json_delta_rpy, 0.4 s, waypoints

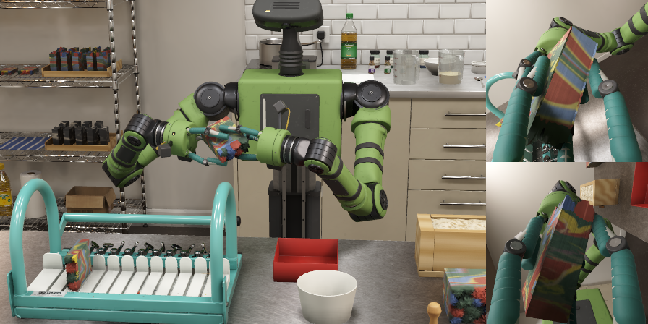R 446 -124 266, 30 95 -9, 45 -22 -86, 59. L 416 -126 282, -30 -95 9, -95 30 0, 45. Camera 2207 134 777, -95 -12 -29, -12 99 -2

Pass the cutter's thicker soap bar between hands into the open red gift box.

{"right": {"position": {"x": -11.1, "y": -58.4, "z": 2.6}, "rotation": {"roll": 0.3, "pitch": -0.2, "yaw": -0.1}}, "left": {"position": {"x": 19.1, "y": 41.9, "z": -16.5}, "rotation": {"roll": 5.1, "pitch": 5.1, "yaw": 5.8}, "grip": 0.31}}
